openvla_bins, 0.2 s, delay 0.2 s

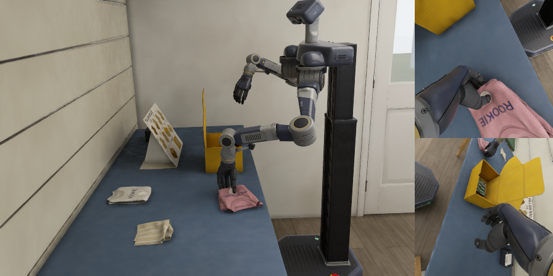R 206 -219 2294, -13 84 52, -38 44 -81, 45, tips 15 17 124, 21 76 126, 4 77 125, -13 77 121, -27 79 109. L 110 225 1703, 14 97 -19, 17 -21 -96, 16, tips 15 -32 124, 21 -63 125, 4 -63 125, -13 -61 122, -28 -63 109. Base. Camera 728, -4 -96 -29

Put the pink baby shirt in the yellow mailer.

128 128 128 128 128 128 119 128 128 128 128 128 128 128 128 128 128 128 128 128 128 128 128 127 127 128 128 128 0 128 127 128 128 129 128 128 128 128 128 128 128 128 128 128 128 128 128
